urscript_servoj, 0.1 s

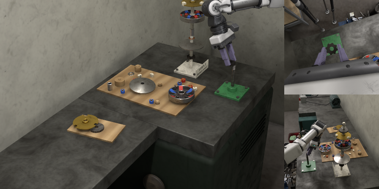R joints 74 106 -85 110 -52 102 -119, 591 -97 1007, -39 15 -91, 37 93 -1, 36. Torso joints 621. Base. Camera 463 1551 1856, 25 -81 -52, -96 -27 -3
servoj([1.2852, 1.8536, -1.4807, 1.9226, -0.9004, 1.7809, -2.0738])
rq_move(172)
set_torso([0.621])
set_base([0.000, 0.000, 0.0000])

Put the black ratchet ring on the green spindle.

servoj([1.2991, 1.8542, -1.4744, 1.9390, -0.8965, 1.7812, -2.0705])
rq_move(183)
set_base([0.000, 0.000, -0.0001])
